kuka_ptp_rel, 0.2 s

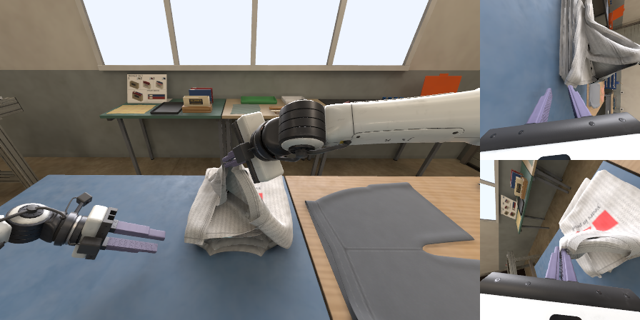R joints 115 28 -107 107 -114 45 -28, 574 28 256, 64 45 -62, -51 -35 -79, 4. L joints 90 72 -115 97 -28 43 -1, 473 227 63, 22 -80 -56, 15 -54 83, 42. Torso joints 322. Base. Head 0 31. Camera 160 0 514, 85 0 -52, 0 -100 0

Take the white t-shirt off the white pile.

R: GRIP(4.9)
L: PTP_REL {A1 0.39, A2 2.65, A3 -1.11, A4 5.88, A5 -2.07, A6 -6.32, A7 3.63}
L: GRIP(44.5)
